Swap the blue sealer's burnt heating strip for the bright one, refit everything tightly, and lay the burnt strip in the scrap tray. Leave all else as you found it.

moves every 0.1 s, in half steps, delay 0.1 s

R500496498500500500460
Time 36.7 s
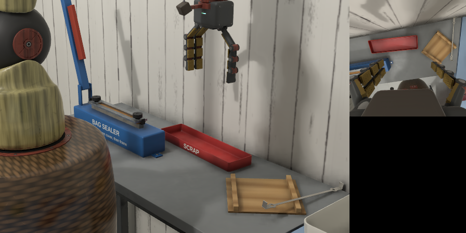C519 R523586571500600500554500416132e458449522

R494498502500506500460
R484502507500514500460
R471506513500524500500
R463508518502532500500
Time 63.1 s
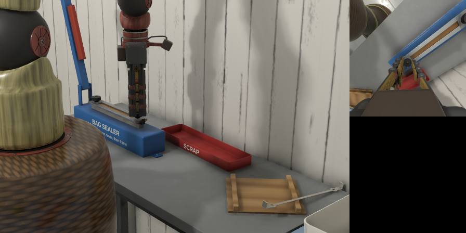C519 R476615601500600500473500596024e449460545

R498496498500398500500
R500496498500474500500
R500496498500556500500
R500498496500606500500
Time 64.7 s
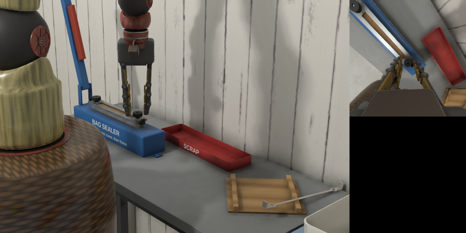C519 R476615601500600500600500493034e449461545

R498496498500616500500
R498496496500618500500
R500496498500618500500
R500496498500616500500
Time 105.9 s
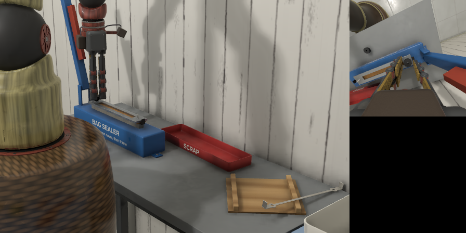C519 R444615639500600500474500597034e435469566

R500496496500612500500
R500496498500612500500
R500496498500612500500
R500498498500612500500
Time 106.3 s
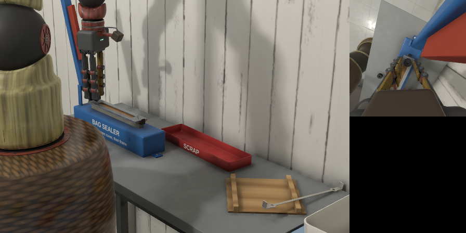C519 R444615639500600500550500587034e435469566

R500496496502612500500
R500496496502610500500
R498496496500610500500
R498496498500612500500
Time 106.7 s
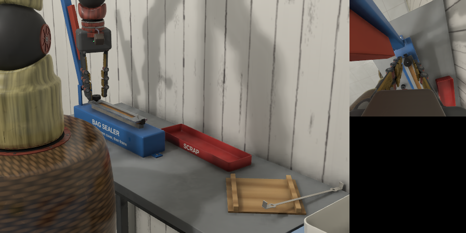C519 R444615638500600500599500517034e435469566

R500496498500612500500
R500496498500612500500
R500498496500612500487
R498496496500612500500
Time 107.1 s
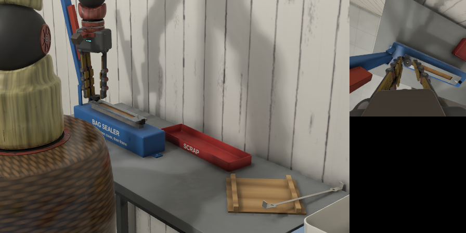C519 R444615639500600500587500451034e435469566

R498496496500604500500
R500496498500568500500
R500498498500528500500
Re499498512
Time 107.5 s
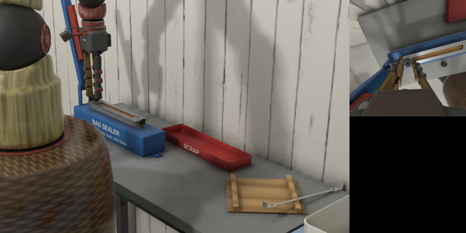C519 R444615638500600500544500410025e435469566

hold
hold
R500496498500500500495
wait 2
R500496498502456500500
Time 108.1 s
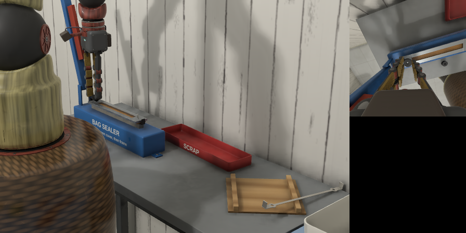C519 R444615638500600500544500410024e435469567

R498496498502412500500
R498496498500390500500
R498496498500390500500
R500496498500388500500
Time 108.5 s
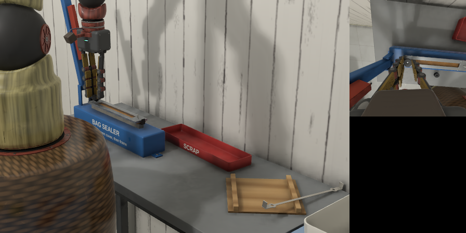C519 R444615638500600500581500441024e435469567

R500496498500388500500
R500494498500388500500
R500494498500388500500
R498494498500388500500
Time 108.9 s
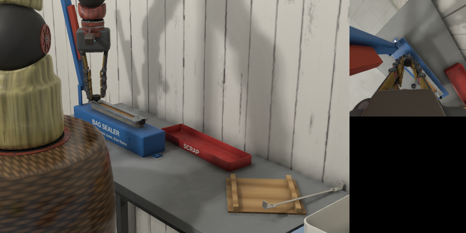C519 R444615639500600500599500514024e435469566

R498494496500388500500
R498494496500388500500
R500494496500388500500
R500494496500388500500
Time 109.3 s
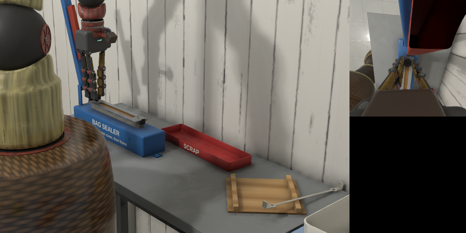C519 R444615639500600500560500580024e435469566

R500494496500388502500
R500492498500388500500
R500492498500388500500
R500492498500388500500
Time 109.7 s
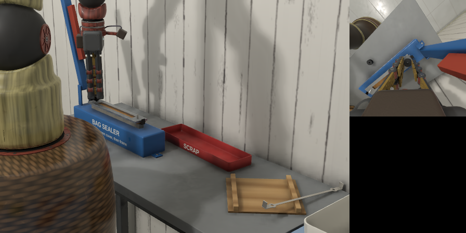C519 R444615639500600501486499599024e435469566

R500492498500390500500
R500492498500390498500
R498494496500396498500
R498496496500430500500
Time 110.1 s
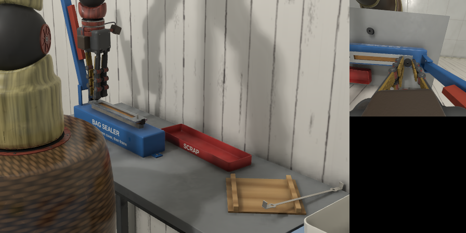C519 R444614639500600501415500553024e435468566

hold
hold
R500498498500500500500
hold
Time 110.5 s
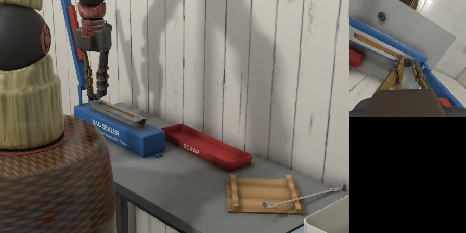C519 R444614638500600500406500534024e435468566

R500492496
R500482496
R498472496500502500500
R496466494500506500500
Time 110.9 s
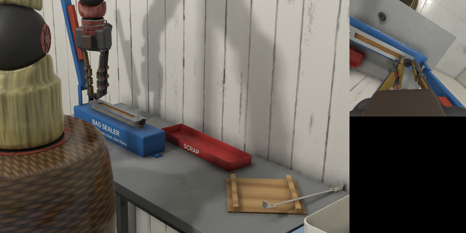C519 R444613638500600500406500534024e435468565

R493468484500512500500
R487476467500522500500
R480484455500530500500
R476490447500534500500
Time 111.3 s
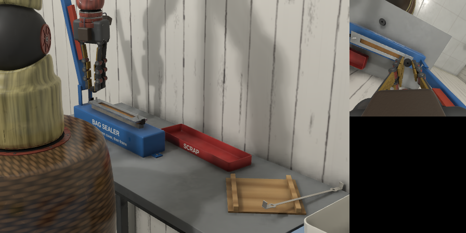C519 R443608636500600500409500541024e434464561

R475496445500536500500
R475502443498538500500
R476510447498538500500
R478518453500538500500
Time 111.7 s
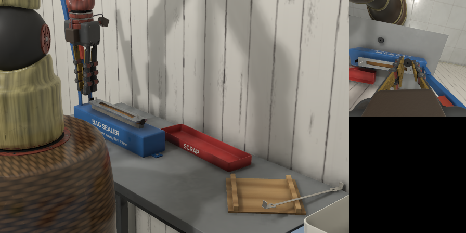C519 R438607625500600501422500563024e431460554

R484528463500538500500e494502510
R487536469500538502500
R491546480500538502500
R495556486500538500500
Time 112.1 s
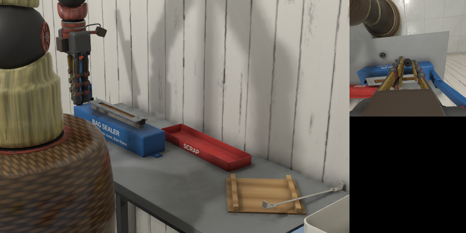C519 R434614617500600500445500583024e430461555

R496560494500538500500
R498564496500538500500
R500560498502536500500
R500554496502532500500
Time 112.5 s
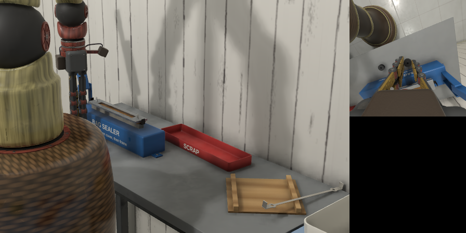C519 R433628616500600499469501595024e430469564

R498540496502522500500
R498528496
R500514498502504498500
hold
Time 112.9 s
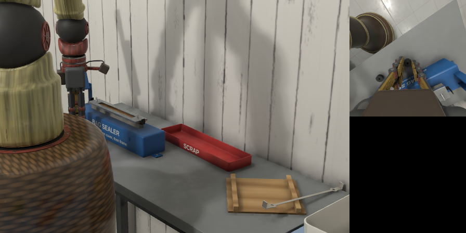C519 R433635616500600500482500598024e430473567

R500498498500500500500
hold
hold
R500498498500500500513
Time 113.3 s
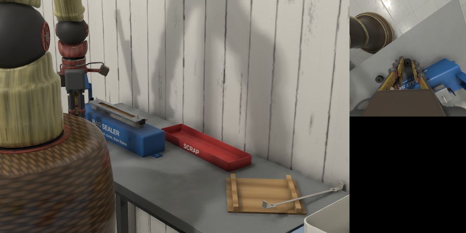C519 R433636616500600500482500598024e430474568

hold
hold
hold
hold
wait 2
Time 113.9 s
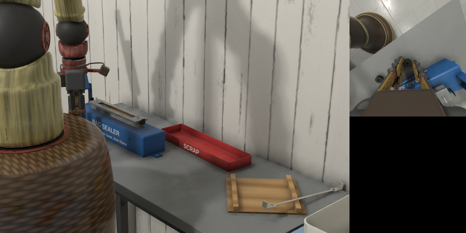C519 R433636616500600500482500598031e431474568

hold
R498494498
R498484498
R500470498500502500500
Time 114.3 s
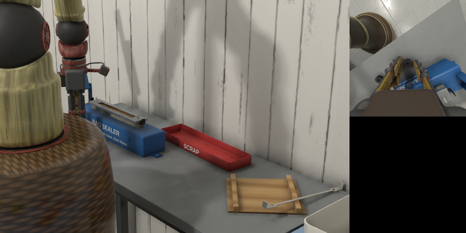C519 R433636616500600500482500598037e430474568

R500452498500514500500
R500440496500528500500
R500434496500536500500
R502434498500538500500
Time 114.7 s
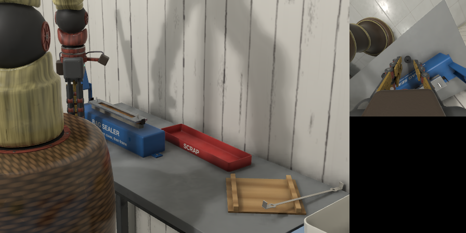C519 R433625616500600500498500600037e430466561

R508440500500538500500
R516448501500538500514
R524456501500538500500
R532462501500538500500
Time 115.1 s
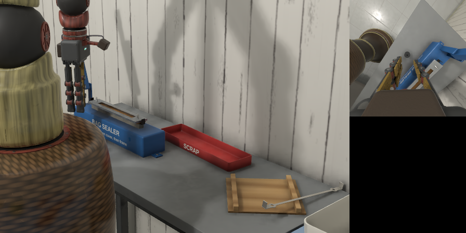C519 R436614617500600501525499597037e431461554

R540472502498538500500
R546480504498538500500
R554488506500538498500
R556494505500538498500
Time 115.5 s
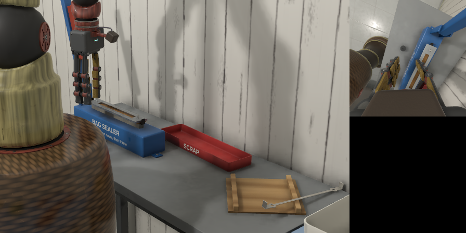C519 R445611618500600500550500587051e435459553

R554496504500538500500
R550498504500538500500
R548502504500534498500
R544508502500528498500
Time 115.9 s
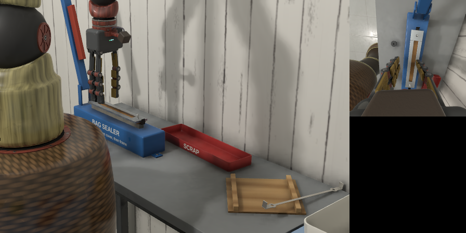C519 R455611619499600500569501573051e439460553

R530516501500518498500
R512520499
R500514496
R498504496502500500500
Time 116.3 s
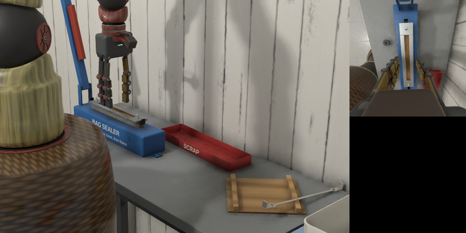C519 R460615620500600500576500565051e443463557

hold
hold
hold
hold
